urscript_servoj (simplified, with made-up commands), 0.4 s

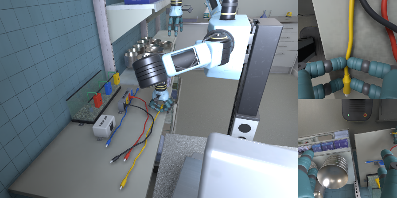R joints 154 45 -116 121 -42 90 156, 317 -141 1245, 0 0 -100, 0 100 0, 112, tips 19 -66 131, 19 66 131, -19 66 131, -19 -66 131. L joints 88 54 -119 133 67 -70 -94, 309 174 900, 0 3 -100, 100 4 0, 0, tips 19 7 107, 19 -8 107, -19 -12 106, -19 11 106. Torso joints 771. Base. Camera 51 945 1465, 33 -79 -51, -93 -36 -5
right: servoj([2.6955, 0.7793, -2.0212, 2.1136, -0.7261, 1.5673, 2.7183])
right: rq_move(0)
right: set_thumb([0.019, -0.066, 0.131])
right: set_index([0.019, 0.066, 0.131])
right: set_middle([-0.019, 0.066, 0.131])
right: set_ring([-0.019, -0.066, 0.131])
left: servoj([1.5445, 0.9411, -2.0843, 2.3261, 1.1664, -1.2296, -1.6376])
left: rq_move(255)
left: set_thumb([0.019, 0.007, 0.107])
left: set_index([0.019, -0.008, 0.107])
left: set_middle([-0.019, -0.012, 0.106])
left: set_ring([-0.019, 0.011, 0.106])
set_torso([0.771])
set_base([0.000, 0.000, 0.0000])

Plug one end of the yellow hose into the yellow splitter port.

right: servoj([2.6964, 0.7787, -2.0205, 2.1134, -0.7251, 1.5678, 2.7188])
left: servoj([1.5644, 0.9561, -2.0728, 2.3452, 1.1917, -1.2462, -1.6441])
left: rq_move(254)
left: set_thumb([0.019, -0.006, 0.096])
left: set_index([0.019, 0.012, 0.088])
left: set_middle([-0.019, 0.006, 0.091])
left: set_ring([-0.019, -0.006, 0.091])
set_base([0.000, 0.000, -0.0001])
